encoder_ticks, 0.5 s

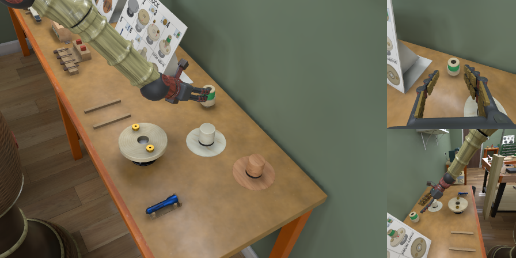R joints 24 24 65 54 97 37 47, 789 -149 964, 74 33 -59, 41 -91 1, 70. Torso joints 333. Camera 208 -961 1790, 41 57 -71, 84 -54 5
2316,2316,2789,2659,3156,2469,2587,70,333

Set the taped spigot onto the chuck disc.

2305,2354,2813,2593,3251,2487,2531,70,333
